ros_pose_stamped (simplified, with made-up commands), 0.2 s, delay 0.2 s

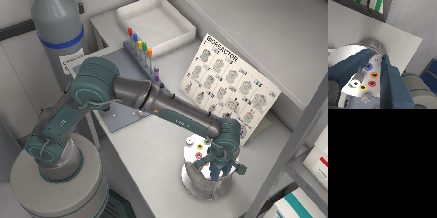R 254 -538 207, 0 0 -100, -93 37 0, 31. Base. Camera -248 -668 1223, 50 34 -80, 56 -83 0
pose: {position: {x: 0.2540, y: -0.5378, z: 0.2069}, orientation: {x: 0.562, y: -0.827, z: 0.001, w: 0.001}}
gripper: {position: 0.0312}
base: {forward: 0.0000, left: 0.0000, turn_left: 0.000}

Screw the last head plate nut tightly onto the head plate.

pose: {position: {x: 0.2535, y: -0.5457, z: 0.2064}, orientation: {x: 0.773, y: -0.635, z: 0.003, w: -0.001}}
base: {forward: 0.0000, left: -0.0001, turn_left: 0.000}
